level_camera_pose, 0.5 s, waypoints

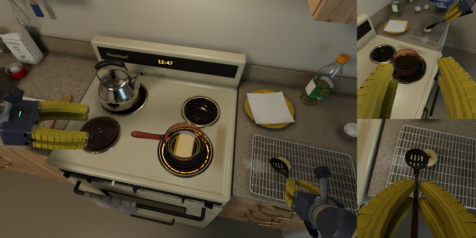R 353 643 179, 10 77 63, 99 0 -16, 5. L -227 435 266, 88 43 18, 24 -8 -97, 63. Camera 816, 0 83 55, 100 0 0
R588661295510577563599500484005 L443609316588543518524492403063

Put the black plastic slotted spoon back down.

R561677334515545588599500484000 L459641339583555502504498400061
